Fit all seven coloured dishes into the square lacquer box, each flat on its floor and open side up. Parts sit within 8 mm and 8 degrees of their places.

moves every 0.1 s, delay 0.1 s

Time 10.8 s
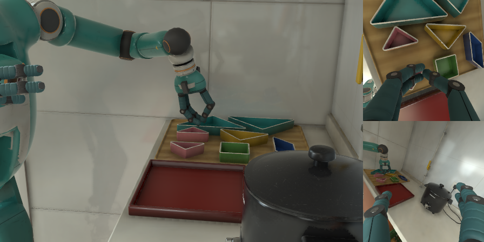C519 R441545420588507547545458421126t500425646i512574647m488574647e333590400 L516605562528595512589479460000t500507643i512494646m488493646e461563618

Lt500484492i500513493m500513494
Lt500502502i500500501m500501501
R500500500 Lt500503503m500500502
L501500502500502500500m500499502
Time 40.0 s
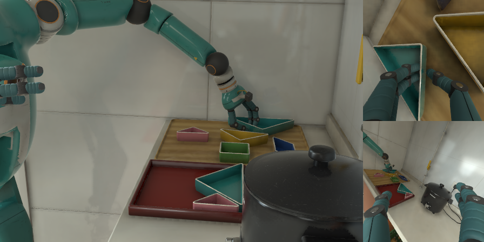C519 R441545420588507547545458421126t500425646i512574647m488574647e333590400 L557624600546588508428543446011t500515645i512486646m488486647e469534615

Lm500505500
Lt500496500i500505500m500505500
Lt500496500i500499500m500505500
Lt500498500m500505500
Lt500499500i500502500m500501500
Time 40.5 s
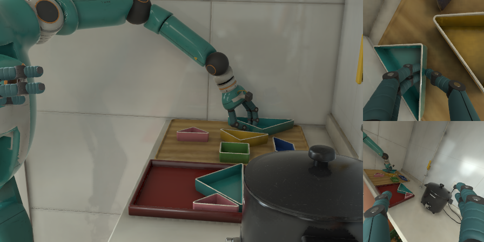C519 R441545420588507547545458421126t500425646i512574647m488574647e333590400 L557624600546588508428543446004t500510646i512487647m488491648e469534615

Lt500489495i500511496m500509496
Lt500478487i500520491m500518490
L500498501t500471481i500524487m500524486
L500488501i500523488
L500476500t500473483i500523488
L500466499t500474484
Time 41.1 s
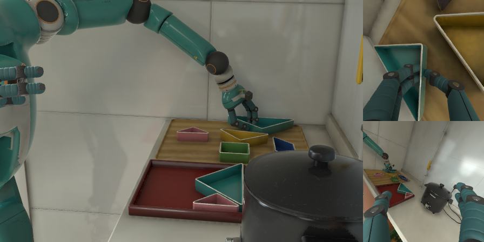C519 R441545420588507547545458421126t500425646i512574647m488574647e333590400 L557621600546588508428543446000t500508644i512490646m488493646e468531616

L497463496
L489469485
L481479470
L475490459499500500500
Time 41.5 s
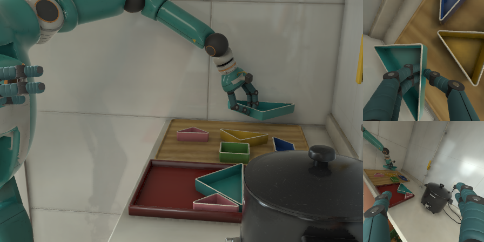C519 R441545420588506547545458421126t500425646i512574647m488574647e333590400 L554608596546588508427543446000t500508644i512490646m488493646e464523618

L472497455
L470501453
L470501452
L470502452
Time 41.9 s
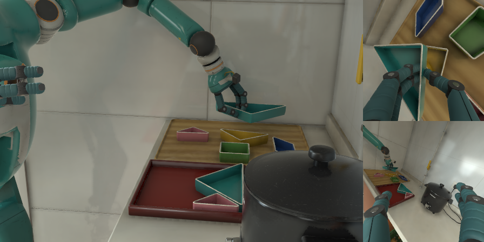C519 R441545420588507547545458421126t500425646i512574647m488574647e333590400 L541606577546588507428542446000t500508644i512490646m488493646e465522618

L470501453
L470502453499501501500
L470501453e515514487
L470501452
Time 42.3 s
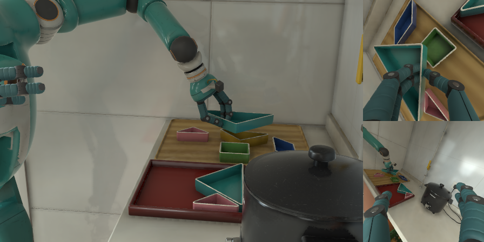C519 R441545420588507547545458421126t500425646i512574647m488574647e333590400 L528607557546589506427541446000t500508644i512490646m488492646e469528614

L470501452
L470501453
L470502453499500500500
L470502453
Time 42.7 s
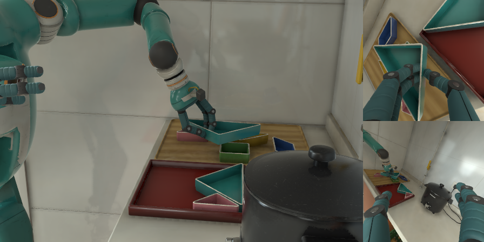C519 R441545420588507547545458421126t500425646i512574647m488574647e333590400 L514607537546589506427541446000t500508644i512490646m488493646e478538604

L471503454e520525461
L473507457
L476510462
L483510474
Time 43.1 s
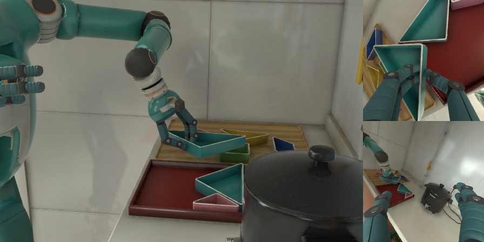C519 R441545420588506547545458421126t500425646i512574647m488574647e333590400 L502610518546589505427541446000t500508644i512490646m488493646e485549587

L491506486
L496503494m500524486
hold
hold
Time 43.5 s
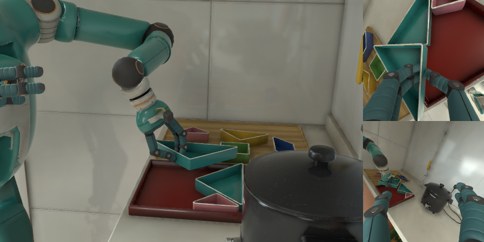C519 R441545420588507547545458421126t500425646i512574647m488574647e333590400 L498612512546589505427541446000t500508644i512490646m488493646e486552582

hold
L500505501500500499500
L500511501501499498500
L500515501501499498500
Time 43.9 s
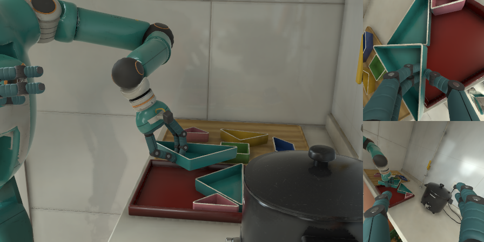C519 R441545420588507547545458421126t500425646i512574647m488574647e333590400 L498614513546588506427542446000t500508644i512490646m488493646e485554582

L500515501
L501514501
L501513501t500475485
L504510501
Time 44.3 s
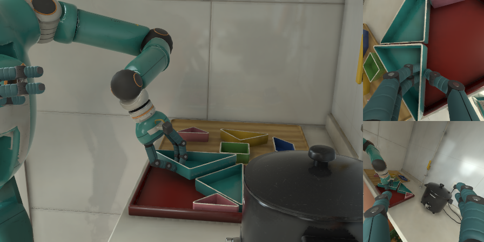C519 R441545420588507547545458421126t500425646i512574647m488574647e333590400 L498620513547588506428543445000t500508644i512490646m488493646e485557582

L505508502
L505507502
L502506501
hold
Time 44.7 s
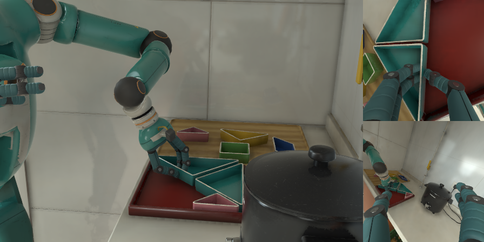C519 R441545420588507547545458421126t500425646i512574647m488574647e333590400 L500624514547588506428543445000t500508644i512490646m488493646e484558582

L500501500
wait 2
Lt500481489i500518491m500519490
Lt500493497i500506498m500507497
Lt500501500i500499500m500499500
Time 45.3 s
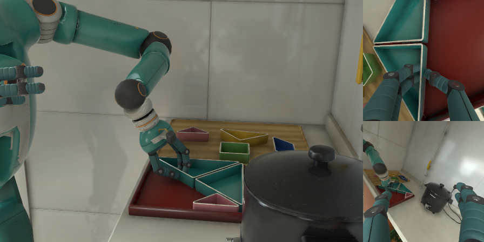C519 R441545420588507547545458421126t500425646i512574647m488574647e333590400 L500624514547588506428543445001t500509644i512489647m488492646e484558582

Lt500502500i500498500m500498500
Lt500503500i500497500m500497500
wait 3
L500498500m500498500
L500489500t500502501m500497500
L501478501500499500500
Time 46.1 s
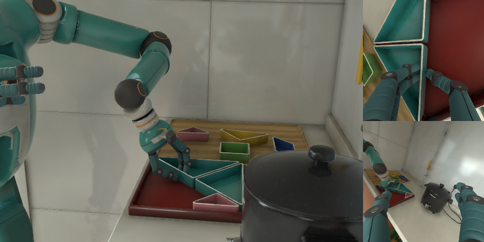C519 R441545420588507547545458421126t500425646i512574647m488574647e333590400 L500624514547588507428543445007t500512644i512487647m488488646e484557583

L506469504498497500500t500502501
L512467509497493499500t500502500
L521478516496488499500
L528492521495485499500t500501500
